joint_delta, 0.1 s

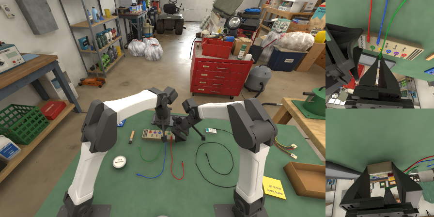R joints 22 22 107 29 55 -55, 417 -83 14, 7 64 -76, -99 11 0, 60. L joints 41 35 69 57 98 35, 415 -9 79, 34 -11 -93, 10 99 -8, 7. Camera -76 0 654, 76 0 -66, 0 -100 0

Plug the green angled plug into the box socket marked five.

R500500500500500500495 L494496504507496495495
